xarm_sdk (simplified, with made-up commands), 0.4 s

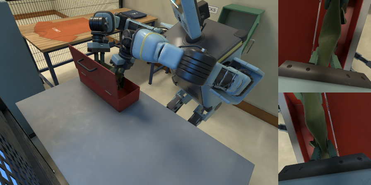R 527 -233 156, 18 36 -92, 92 25 29, 21. L 486 -107 156, 30 -16 -94, -93 -25 -26, 32. Base. Camera 739 483 610, -42 -62 -66, -86 51 7
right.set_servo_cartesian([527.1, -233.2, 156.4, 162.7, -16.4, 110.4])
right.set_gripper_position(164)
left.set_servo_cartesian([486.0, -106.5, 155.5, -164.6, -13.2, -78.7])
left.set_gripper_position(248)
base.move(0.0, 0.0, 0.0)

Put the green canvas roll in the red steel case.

right.set_servo_cartesian([533.2, -231.8, 94.4, 161.2, -16.4, 111.7])
right.set_gripper_position(88)
left.set_servo_cartesian([496.2, -103.8, 94.2, -162.4, -13.3, -78.5])
left.set_gripper_position(179)
